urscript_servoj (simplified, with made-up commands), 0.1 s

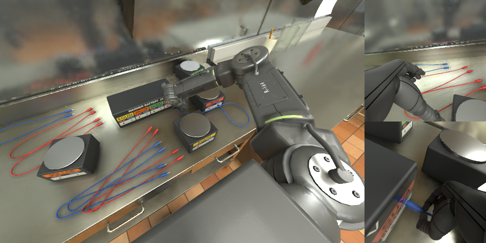R joints 95 40 -125 92 63 -70 163, 582 -274 21, 36 22 -91, -1 -97 -24, 0, tips 15 32 90, 16 45 92, 6 37 54, -8 35 48, -18 34 44. L joints 114 80 -116 103 85 -38 57, 561 361 211, 20 -50 -84, -94 -34 -3, 81, tips 13 10 103, 18 -89 104, 3 -90 105, -11 -90 102, -24 -88 86. Torso joints 788. Base. Head -30 51. Camera 120 -38 552, 54 -32 -78, -51 -86 0
right: servoj([1.6559, 0.6968, -2.1740, 1.5981, 1.0946, -1.2198, 2.8512])
right: rq_move(255)
right: set_thumb([0.015, 0.032, 0.090])
right: set_index([0.016, 0.045, 0.092])
right: set_middle([0.006, 0.037, 0.054])
right: set_ring([-0.008, 0.035, 0.048])
right: set_little([-0.018, 0.034, 0.044])
left: servoj([1.9875, 1.4013, -2.0286, 1.8023, 1.4826, -0.6571, 0.9898])
left: rq_move(0)
left: set_thumb([0.013, 0.010, 0.103])
left: set_index([0.018, -0.089, 0.104])
left: set_middle([0.003, -0.090, 0.105])
left: set_ring([-0.011, -0.090, 0.102])
left: set_little([-0.024, -0.088, 0.086])
set_torso([0.788])
set_base([0.000, 0.000, 0.0000])
set_head([-0.5303, 0.8941])

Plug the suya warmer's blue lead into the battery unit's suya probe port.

right: servoj([1.6567, 0.6974, -2.1744, 1.6000, 1.0936, -1.2204, 2.8524])
right: rq_move(240)
right: set_thumb([0.015, 0.025, 0.091])
right: set_index([0.015, 0.054, 0.092])
right: set_middle([0.006, 0.038, 0.060])
right: set_ring([-0.008, 0.034, 0.052])
right: set_little([-0.018, 0.033, 0.047])
set_base([0.000, 0.000, 0.0004])
